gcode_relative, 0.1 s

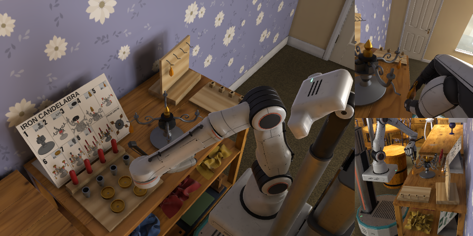R 398 114 118, 27 -39 -88, -29 -91 31, 6, tips 22 48 176, 22 85 178, 9 64 90, -14 60 80, -31 60 73. Base. Camera -103 727 1154, 44 -53 -72, -76 -65 1

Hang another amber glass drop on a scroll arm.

G91 G1 X7.5 Y5.1 Z-5.2 A-0.3 B-0.2 C-1.1 S0.0
